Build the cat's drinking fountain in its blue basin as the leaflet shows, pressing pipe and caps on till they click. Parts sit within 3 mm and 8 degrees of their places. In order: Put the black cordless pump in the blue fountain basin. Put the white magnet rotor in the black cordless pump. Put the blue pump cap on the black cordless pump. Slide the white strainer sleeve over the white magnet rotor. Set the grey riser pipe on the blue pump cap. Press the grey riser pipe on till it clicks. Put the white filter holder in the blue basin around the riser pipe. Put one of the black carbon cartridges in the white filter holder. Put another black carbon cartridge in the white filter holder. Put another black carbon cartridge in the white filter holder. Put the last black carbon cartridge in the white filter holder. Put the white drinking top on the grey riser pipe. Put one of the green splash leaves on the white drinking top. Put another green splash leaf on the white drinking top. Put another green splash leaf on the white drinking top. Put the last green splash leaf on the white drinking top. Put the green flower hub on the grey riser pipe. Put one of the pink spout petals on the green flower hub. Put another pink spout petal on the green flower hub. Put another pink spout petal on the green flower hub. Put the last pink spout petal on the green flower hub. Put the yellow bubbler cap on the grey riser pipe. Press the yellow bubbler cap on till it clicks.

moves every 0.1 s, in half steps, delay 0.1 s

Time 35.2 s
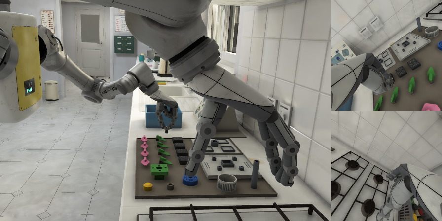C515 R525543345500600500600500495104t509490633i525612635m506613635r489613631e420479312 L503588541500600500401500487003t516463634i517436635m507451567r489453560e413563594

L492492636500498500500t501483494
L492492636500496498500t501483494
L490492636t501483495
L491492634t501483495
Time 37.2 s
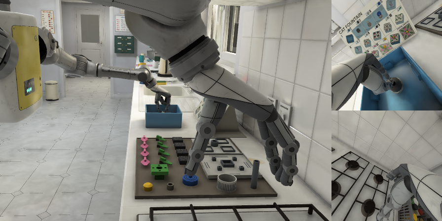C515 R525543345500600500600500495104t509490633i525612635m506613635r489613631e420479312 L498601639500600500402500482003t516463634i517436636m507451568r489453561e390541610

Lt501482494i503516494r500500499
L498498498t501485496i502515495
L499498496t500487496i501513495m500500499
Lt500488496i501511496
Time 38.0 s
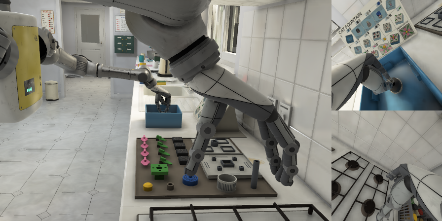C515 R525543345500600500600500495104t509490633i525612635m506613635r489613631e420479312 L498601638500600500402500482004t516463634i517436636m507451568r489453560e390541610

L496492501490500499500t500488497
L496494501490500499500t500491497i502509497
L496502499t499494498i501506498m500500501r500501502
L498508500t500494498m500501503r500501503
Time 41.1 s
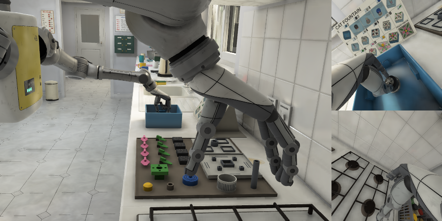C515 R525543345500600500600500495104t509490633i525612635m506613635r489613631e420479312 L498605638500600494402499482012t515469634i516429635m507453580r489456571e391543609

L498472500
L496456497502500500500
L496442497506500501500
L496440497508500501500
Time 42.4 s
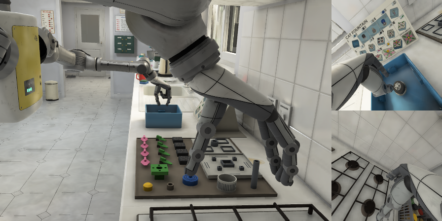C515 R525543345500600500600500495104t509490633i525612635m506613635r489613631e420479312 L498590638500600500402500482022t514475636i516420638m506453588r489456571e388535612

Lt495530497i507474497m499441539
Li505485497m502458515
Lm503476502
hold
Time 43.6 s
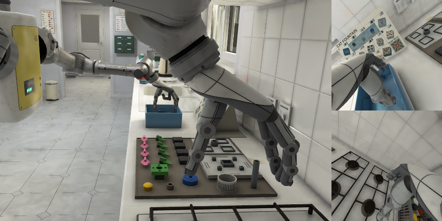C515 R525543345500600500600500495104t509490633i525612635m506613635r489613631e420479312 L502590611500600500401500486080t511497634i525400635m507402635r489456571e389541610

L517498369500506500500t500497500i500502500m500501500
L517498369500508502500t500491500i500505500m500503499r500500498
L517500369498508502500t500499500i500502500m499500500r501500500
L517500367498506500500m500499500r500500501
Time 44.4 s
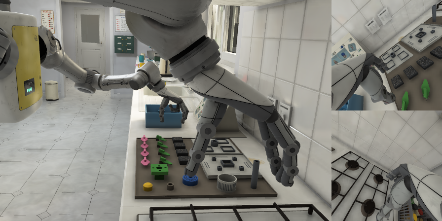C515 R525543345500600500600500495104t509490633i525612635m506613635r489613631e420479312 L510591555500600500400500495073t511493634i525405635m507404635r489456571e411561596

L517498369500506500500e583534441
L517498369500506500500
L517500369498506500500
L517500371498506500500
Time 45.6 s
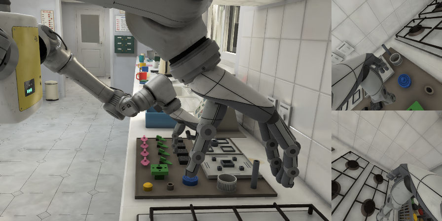C515 R525543344500600500600500495104t509490633i525612635m506613635r489613631e420480312 L522596474500600500400500508073t511494634i525405635m507404635r489456571e452574545

L500552486
L496532501
hold
hold
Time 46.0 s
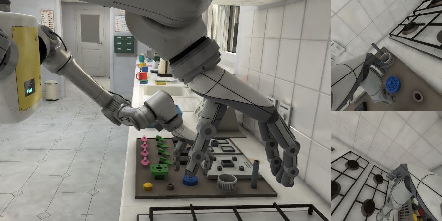C515 R525543345500600500600500495104t509490633i525612635m506613635r489613631e420480312 L523605470500600500400500508073t511494634i525405635m507404635r489456571e450577543

hold
hold
hold
L497498506
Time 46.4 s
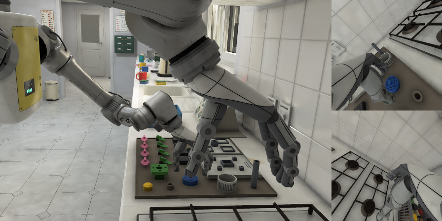C515 R525543344500600500600500495104t509490633i525612635m506613635r489613631e420480312 L523605469500600500400500508073t511494634i525405635m507404635r489456571e450577543

hold
hold
hold
L499512504t500498500i500502500m500502500
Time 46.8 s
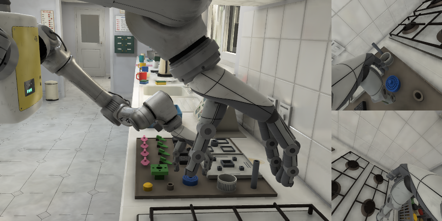C515 R525543344500600500600500495104t509490633i525612635m506613635r489613631e420480312 L523605470500600500400500508073t511494634i525405635m507404635r489456571e450577544

L499526504t501495500i500505500m500505500
L497530504t501492500i500508500m500508500
L498526502t502490500i500510500m500510500
L498518502t502489500i500511500m500511500
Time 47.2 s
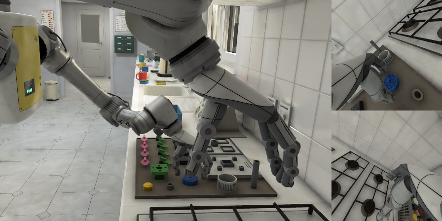C515 R525543344500600500600500495104t509490633i525612635m506613635r489613631e420480312 L523610470500600500400500508060t512487634i525411635m507411635r489456571e448579544

L498512502t502490500i500511500m500511500
Lt501492500i500505500m500505500
Lt500501500i500501500m500500499
Lt501486497i499508498m500506498r500500498
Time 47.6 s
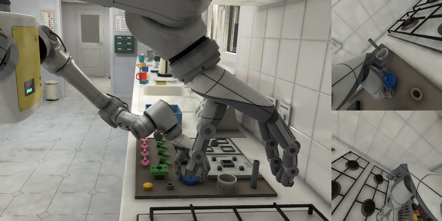C515 R525543344500600500600500495104t509490633i525612635m506613635r489613631e420480312 L523612470500600500400500508045t513481634i526419636m507419635r489456571e447579543

Lt502471492i498516496m499514495r500500497
Lt504460487i498521495m499519494r500500497
Lt504461487r500500497
L496496501t504460486i498522494m500519494r500500497
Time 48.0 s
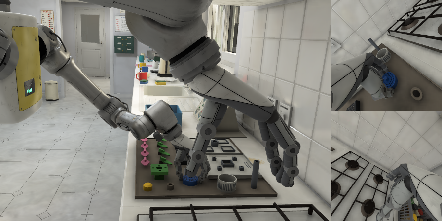C515 R525543344500600500600500495104t509490633i525612635m506613635r489613631e420480312 L523612470500600500400500508041t514478634i526420635m506421634r489456568e447579544

L495478507t504461486r500500497
L495458520t504461486r500500497
L490448553500498500500t504461486r500499497e502478545
L485450589500496500500t504462487r500499497
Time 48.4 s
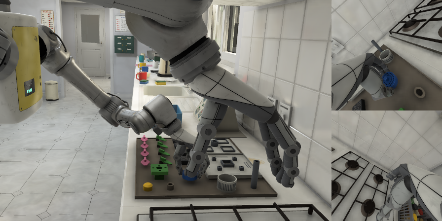C515 R525543344500600500600500495104t509490633i525612635m506613635r489613631e420479312 L522606475500600500400500507041t514478634i526420635m507421635r489456564e448577548

L483460615500496500500t503462487i497522495
L480472624500494502500t503463488i497521495m499518494r500499498
L479478628500494502500t503464488
L479482628500494500500t503466489i498520495m499517495r500499499e446474591
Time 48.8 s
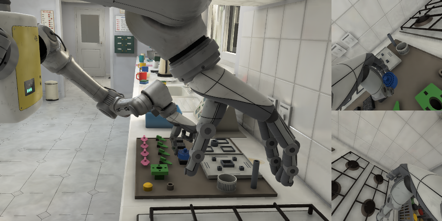C515 R525543345500600500600500495104t509490633i525612635m506613635r489613631e420479312 L518599500500600500400500504041t514478634i526420635m507421635r489455561e439574567

L481486629500494500500t503466490r500499499
L479486628500494502500t503467490
L479486628500494502500t503467490i497519496m500516495
L479486628500494500500t502468491
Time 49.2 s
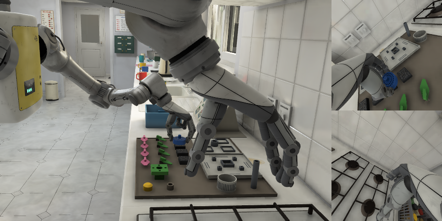C515 R525543344500600500600500495104t509490633i525612635m506613635r489613631e420479312 L514596527500600499400500500041t514478634i526420635m507421635r489454560e425567585

L479488628502494500500t502469491i498518496m500515495
L479486628502494500500t502469491e436450563
L480486626500494500500t502470491i498517496e437446560
L479486628500494500500t502469491e436446551
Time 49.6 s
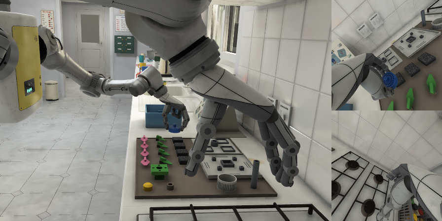C515 R525543344500600500600500495104t509490633i525612635m506613635r489613631e420480312 L510593554500600500400500496041t514479634i527420636m507421635r489454560e410557599

L479488628500492500500t502470491e439446544
L480488626500492500500t503468491i497518496
L479486628502494500500t503467490
L480486626502494498500t503467490m499516495
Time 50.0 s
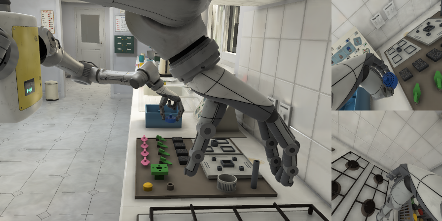C515 R525543345500600500600500495104t509490633i525612635m506613635r489613631e420480312 L506591581500600500400500491041t514478634i526420636m507421635r489454560e397545607

L480486626500494498500t503467490i498519495
L480486626500494500500t503467490
L479488628500494500500t503467490
L480492626502494500500t503467490
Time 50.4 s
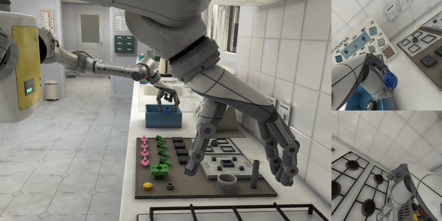C515 R525543345500600500600500495104t509490633i525612635m506613635r489613631e420480312 L502588609500600500401500487041t514479634i526420635m507421635r489454560e389534612

L480500626502494498500t503467490
L480514620502494498500t503467490
L481540602500494500500t503467490
L487560577502494500500t503467490
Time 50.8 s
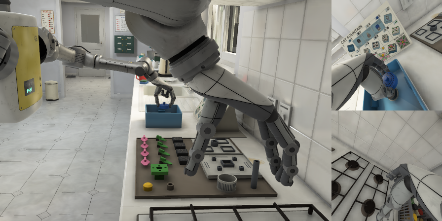C515 R525543345500600500600500495104t509490633i525612635m506613635r489613631e420480312 L499592634500600500401500483041t514479634i526420635m507421635r489454560e388531612

L492562541t503467490
L496550512t503467490
L498530498t503467490
Lt503467490
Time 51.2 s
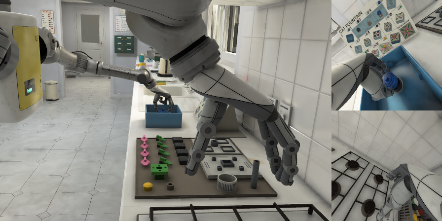C515 R525543345500600500600500495104t509490633i525612635m506613635r489613631e420480312 L498603639500600500402500482041t514479634i526420635m507421635r489454560e390537611

Lt503467490
Lt503467490
Lt503467490
Lt503467490
L499498496t503467490
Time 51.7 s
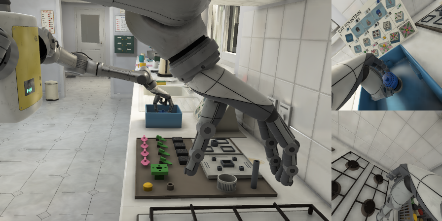C515 R525543345500600500600500495104t509490633i525612635m506613635r489613631e420480312 L498603639500600501402500482041t514479634i526420635m507421635r489454560e390538611

Lt503467490
Lt503467490
L498498498498502500500t503467490
Lt503467490
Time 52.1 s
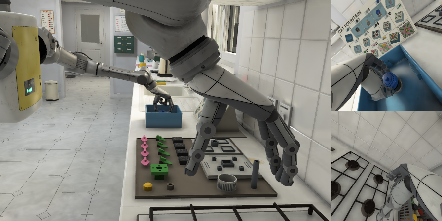C515 R525543345500600500600500495104t509490633i525612635m506613635r489613631e420480312 L498603639500600500402500482041t514479634i526420635m507421635r489454560e390538611

L498496500500500500500t503467490
L496500499t503467490
L496510497500500498500t503467490
L497514495t503467490
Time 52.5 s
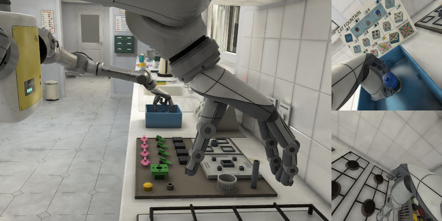C515 R525543345500600500600500495104t509490633i525612635m506613635r489613631e420480312 L498604639501600500402501482041t514479634i526420635m507421635r489454560e390538611

L496512497t503467490
L498510500t503467490
L498512500t503467490
L496514499t503467490
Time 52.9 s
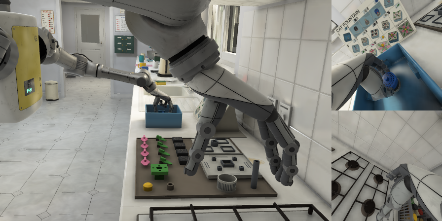C515 R525543345500600500600500495104t509490633i525612635m506613635r489613631e420480312 L498606638501600500402501482041t514479634i526420635m507421635r489454560e390540610

L496516499t503466490
L498520502t503465489i497520495
L498522502498500500500t503464489m499516495
L496522499t503464489m499517495
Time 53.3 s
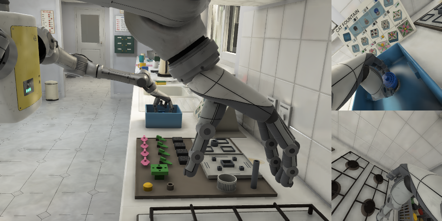C515 R525543344500600500600500495104t509490633i525612635m506613635r489613631e421480312 L498606638501600501402501482041t514479634i525420635m507422635r489454560e390540610

Lt503463488i498521495
Lt503462487i498522494m500518494
Lt503462487i498521494m500517494
Lt503462488i498520495m500516495
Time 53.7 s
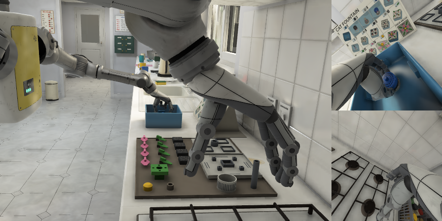C515 R525543345500600500600500495104t509490633i525612635m506613635r489613631e421480312 L498607639502600500402502482041t514479634i526421635m507422634r489454560e390541610

Lt503461487
L496510497t501479496i499510498m500508498
L496504497t500499500i499500500m500501500
L496500497t500501500i500499500m500499500
hold
